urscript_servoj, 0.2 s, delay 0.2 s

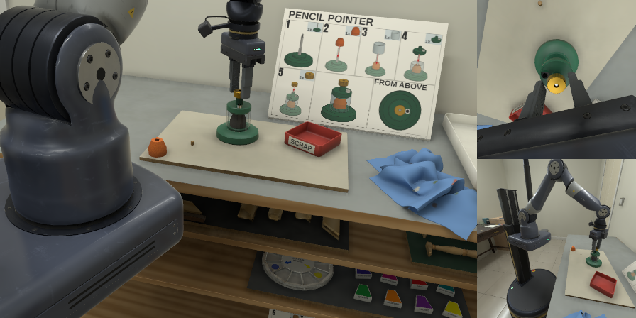R joints -10 50 74 0 56 34, 573 93 125, 0 0 -100, 41 91 0, 37. Torso joints 503. Base. Camera -215 -417 451, 74 47 -47, 56 -83 5
servoj([-0.1767, 0.8775, 1.2945, 0.0028, 0.9716, 0.5995])
rq_move(168)
set_torso([0.503])
set_base([0.000, 0.000, 0.0000])

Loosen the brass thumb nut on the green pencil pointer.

servoj([-0.1754, 0.8794, 1.2922, 0.0042, 0.9727, 1.4222])
